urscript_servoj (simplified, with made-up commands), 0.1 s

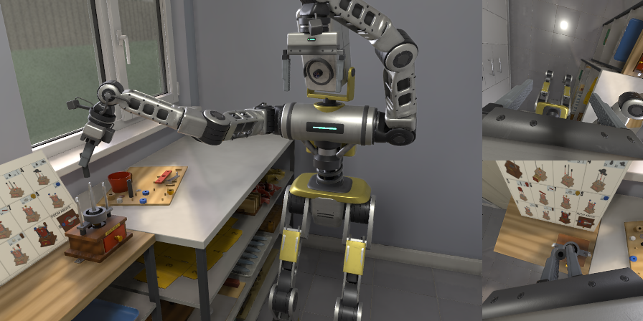R joints 96 9 62 54 101 87 1, 529 -591 282, 21 -41 -89, -88 -47 0, 15. L joints 147 -3 -116 42 -32 115 -134, 403 14 485, 0 0 -100, 0 -100 0, 110. Torso joints 359. Base. Camera 1306 192 624, -88 -35 -33, -36 93 -3
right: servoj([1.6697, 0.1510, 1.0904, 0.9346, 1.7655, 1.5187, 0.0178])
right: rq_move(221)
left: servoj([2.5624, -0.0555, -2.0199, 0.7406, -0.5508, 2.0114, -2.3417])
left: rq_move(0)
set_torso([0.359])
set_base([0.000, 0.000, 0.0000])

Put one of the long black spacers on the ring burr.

right: servoj([1.6401, 0.1543, 1.1134, 0.8785, 1.7905, 1.4689, 0.0486])
right: rq_move(255)
